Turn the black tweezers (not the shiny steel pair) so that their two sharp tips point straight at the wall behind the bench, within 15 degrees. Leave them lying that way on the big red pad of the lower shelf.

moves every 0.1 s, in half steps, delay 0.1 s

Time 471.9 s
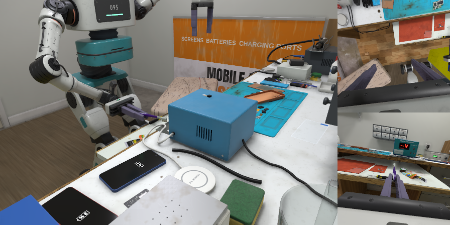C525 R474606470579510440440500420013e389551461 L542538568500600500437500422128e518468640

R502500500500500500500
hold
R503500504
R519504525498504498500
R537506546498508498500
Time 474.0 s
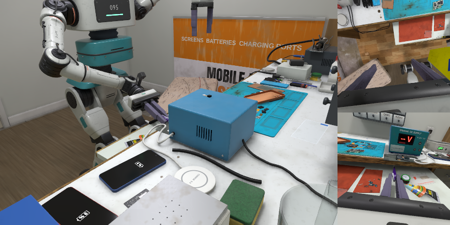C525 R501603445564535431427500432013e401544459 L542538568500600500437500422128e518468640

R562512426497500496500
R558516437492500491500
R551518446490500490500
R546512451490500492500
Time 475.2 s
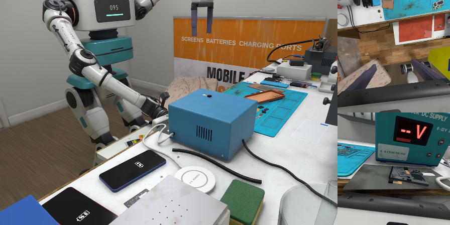C525 R525608418567522429427500432013e419549473 L542538568500600500437500422128e518468640

hold
R499500496500504502500
R497502496
hold
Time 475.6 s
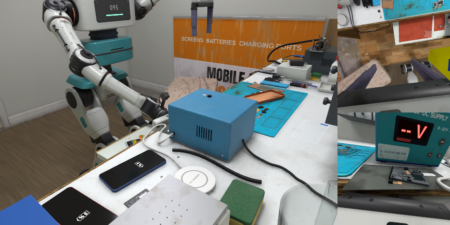C525 R525608418567523429427500431013e419549473 L542538568500600500437500422128e518468640

hold
R501502496501502504500
R501504496503504504500
R501504496503504504500
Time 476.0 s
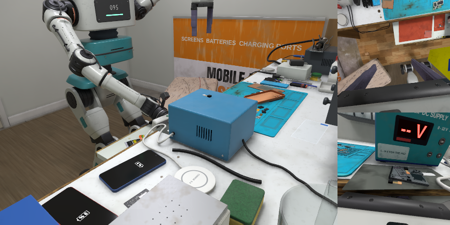C525 R525608418567524429427500432013e419549472 L542538568500600500437500422128e518468640

R499504496
R498502498503504504500
R494502501503504506500
R491500506503504506500
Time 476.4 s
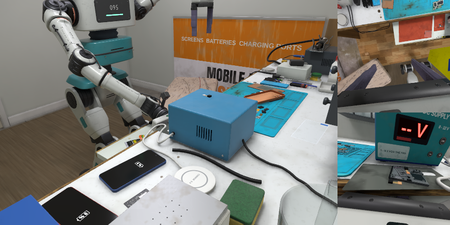C525 R524609418566525429427500432013e419549472 L542538568500600500437500422128e518468640

R488498510505502503500e491486483
R482498515507500505500
R480498514507500505500
R478498516507500507500
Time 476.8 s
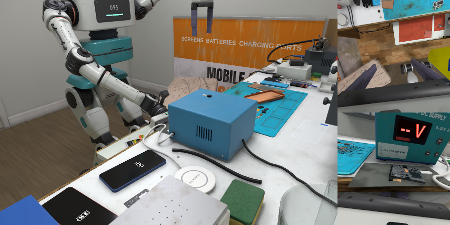C525 R522609420564529429426499433013e417547469 L542538568500600500437500422128e518468640

R479496518507500507500
R478496522509500506500
R474494525512502508500
R474492527512502510500
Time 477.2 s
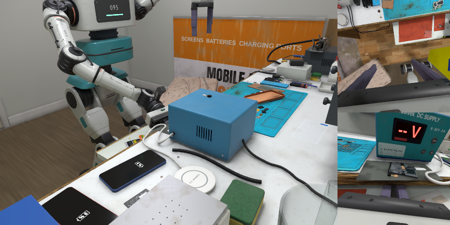C525 R517609424562536430426500433013e412544464 L542538568500600500437500422128e518468640

R475490529512502512500
R474488527514504512500
R474486527514504512500
R473486529515504514500
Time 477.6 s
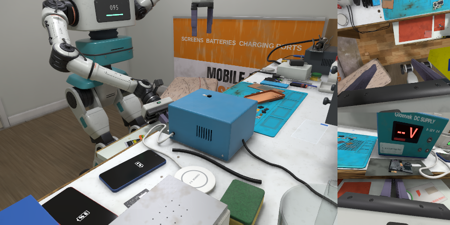C525 R510607431557549433424499435013e407539459 L542538568500600500437500422128e518468640

R473486531516504511500
R471490530517502513500
R472490525514502512500
R473494521510502508500
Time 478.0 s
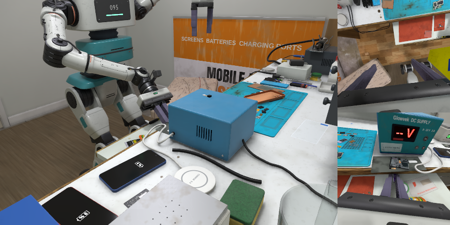C525 R505604437551560438423500436013e405535456 L542538568500600500437500422128e518468640

R479498518505502505500
R484502513503500504500
R489502508
R495496505500500500500
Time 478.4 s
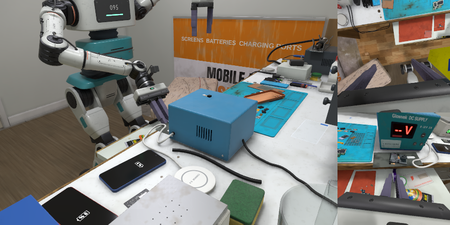C525 R500603441548565441422499437013e402534455 L542538568500600500437500422128e518468640

R494490509
R477490529497500496500
R456494552495498495500
R451498566491496494500e482512499
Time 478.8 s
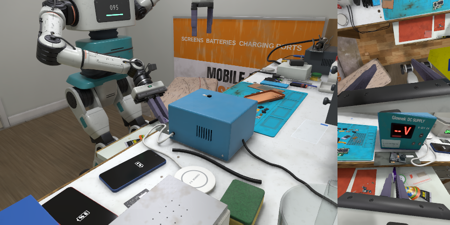C525 R497602444548565441423500437013e400534454 L542538568500600500437500422128e518468640

R456498571488494490500
R461502580483492487500
R468504585478492481500
R478506581476492478500
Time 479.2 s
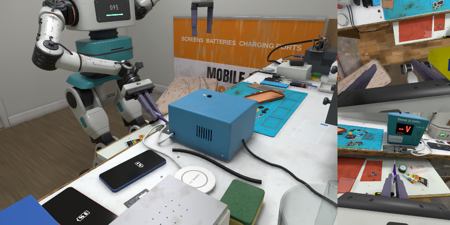C525 R487601461556555438426499433013e397539455 L542538568500600500437500422128e518468640

R487508575475492476500
R495512566477494476500
R502514555477494476500
R508516543475494476500
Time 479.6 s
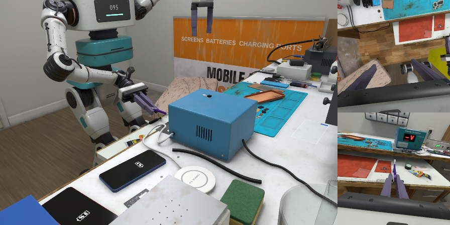C525 R484604479568530433430500429013e402554467 L542538568500600500437500422128e518468640

R510518533478494478500
R505512519487496486500
R501504508
hold
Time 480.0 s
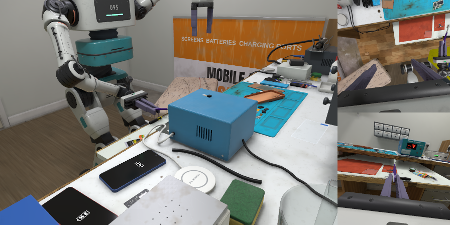C525 R486606485573511432432499427013e405560474 L542538568500600500437500422128e518468640

hold
R487480474535504478500
R471458450569510455500
R463454440578512448500
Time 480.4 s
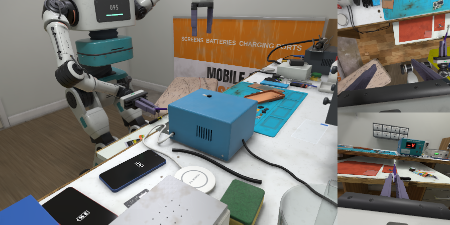C525 R485605483573513433432512428013e402559472 L542538568500600500437500422128e518468640

R465460439576516446500
R465466437576518446500
R462470434576520446500e413456465
R459472430576522446500e414450471
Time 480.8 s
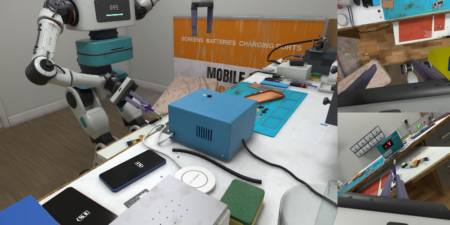C525 R476596469573523436443573462013e382552461 L542538568500600500437500422128e518468640

R459472428575522444500e411448479
R459476428575524444500e412444485
R459480428576524446500e417442492
R460482426574526448500e424442497
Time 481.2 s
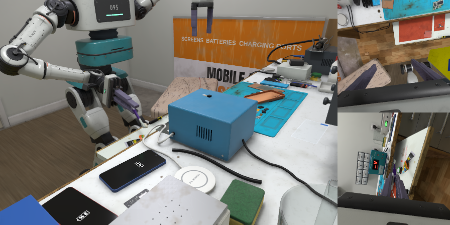C525 R467590454573528438480596520013e362540456 L542538568500600500437500422128e518468640

R462484425574526448500e435442501
R467490427573528451500
R470496424571530451500
R475502417573532451500
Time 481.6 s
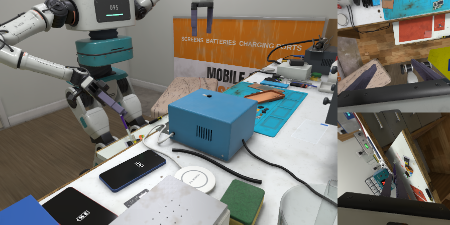C525 R459586438574533441524569568013e347527456 L542538568500600500437500422128e518468640

R482504412573534451500
R488508423562530459500
R492512443545522468500
R482526479525512481500
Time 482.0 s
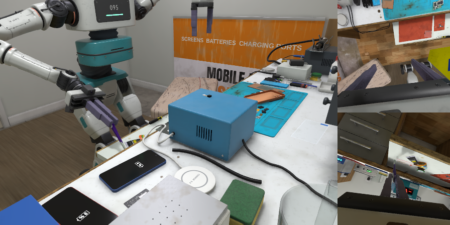C525 R455587420572537442558514581013e342522457 L542538568500600500437500422128e518468640

R472538511
R468546524
R472550523
R477550518
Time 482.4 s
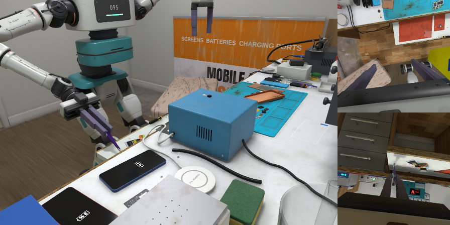C525 R449595419573537442562500578014e341524458 L542538568500600500437500422128e518468640

R482546513
R490538510
R495532505
R496528503e512512498
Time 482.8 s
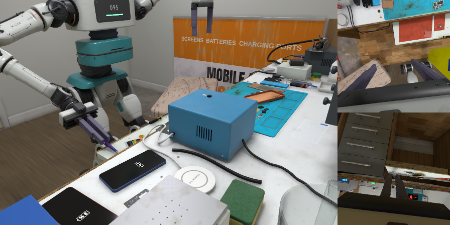C525 R446605422573537442562500578014e342528459 L542538568500600500437500422128e518468640

R496522503502500502520
hold
hold
R500502500500500500500
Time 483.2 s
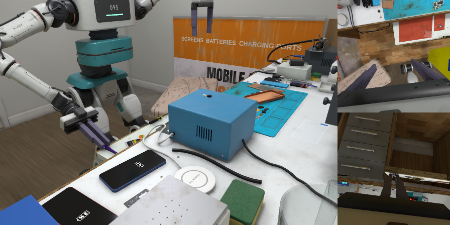C525 R445609423572538442562500578013e343530459 L542538568500600500437500422128e518468640

hold
hold
hold
hold
R486496511
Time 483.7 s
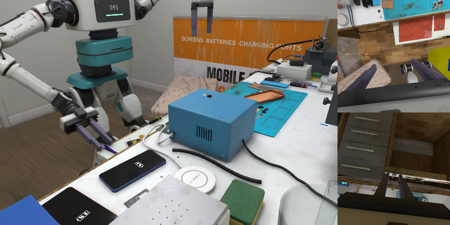C525 R445609423572538442562500578034e343530459 L542538568500600500437500422128e518468640

R469494522498502500500
R462498529490498502500
R463504531479494506500
R466512528451486513500
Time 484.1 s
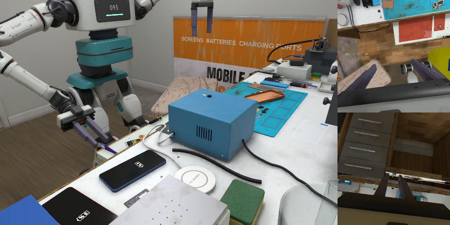C525 R440609427572536441562503578034e341528460 L542538568500600500437500422128e518468640

R470516526425480523500
R483512517421478534500
R495504505426482541500
R500500498425484548500e514512498
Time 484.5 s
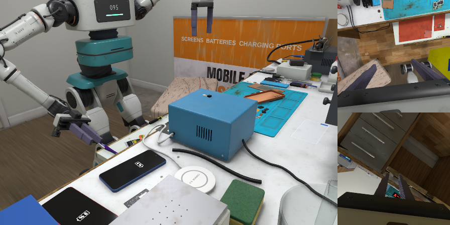C525 R433611433576521438547550573034e342535462 L542538568500600500437500422128e518468640

R500500500424484552500
R502498500421484557500
R500500500419486559500
R500502500417486559500
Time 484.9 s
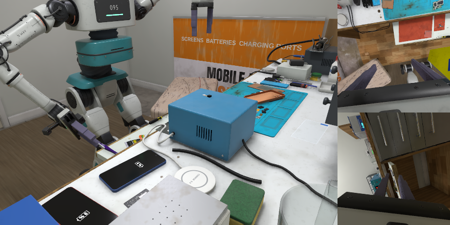C525 R433611432576515437509594533034e344538462 L542538568500600500437500422128e518468640

R500502500413486562500
R500500500412488564500
R500500500412490564500e512506498
R500500500412490564500
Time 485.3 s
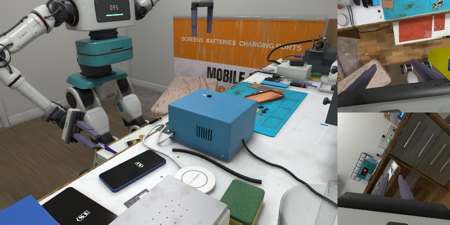C525 R434611432577511437463588469034e345540462 L542538568500600500437500422128e518468640

R502500498412490566500
R500500500414492566500
R500500500416492564500
R500500500417492561500e509504496
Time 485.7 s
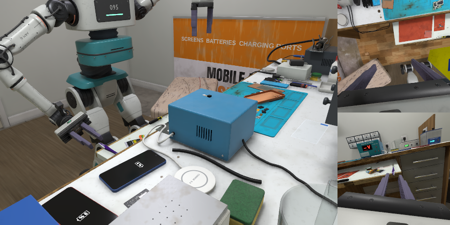C525 R434611432577507436436524427034e347541462 L542538568500600500437500422128e518467640

R500500500419492561500
R502498500423494558500
R500498500429496555500
R500500500434496550500
